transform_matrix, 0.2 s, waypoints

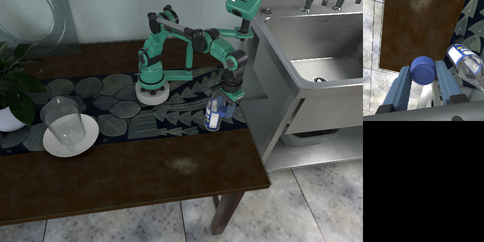R 315 233 244, 0 0 -100, -85 -52 0, 30. Camera 800 69 800, -62 5 -78, 4 100 3
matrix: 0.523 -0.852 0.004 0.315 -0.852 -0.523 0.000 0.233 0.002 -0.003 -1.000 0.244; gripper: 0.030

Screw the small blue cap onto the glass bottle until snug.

matrix: 0.809 -0.587 0.004 0.287 -0.587 -0.809 0.001 0.242 0.002 -0.003 -1.000 0.267; gripper: 0.020
